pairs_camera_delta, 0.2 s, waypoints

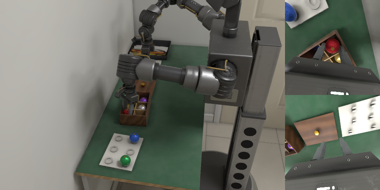R 29 -210 1859, 3 79 61, 20 -60 77, 45. L -81 81 1613, -8 84 54, -60 -47 65, 45. Base. Camera 1120, -4 -79 -61

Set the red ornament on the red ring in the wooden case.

R: position x=+0 y=+0 z=+0 | L: position x=+0 y=+4 z=+3 grip=-2
